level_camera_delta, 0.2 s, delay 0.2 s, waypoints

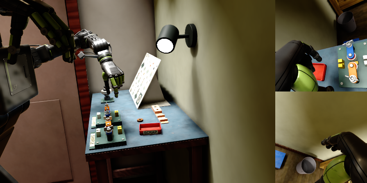R -189 43 472, -1 100 0, 100 1 -7, 96, tips 15 -12 123, 21 106 124, 4 106 125, -13 107 122, -28 104 102. L -132 275 1028, 0 100 0, -54 0 84, 40, tips 15 -9 124, 15 -84 125, 7 -43 74, -10 -40 66, -22 -39 59. Base. Camera 459, -2 26 97, 100 8 0

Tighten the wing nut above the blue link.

R499499501500500499500 L505492488500500500500t500500500i500500500m500500500r500500500l500500499
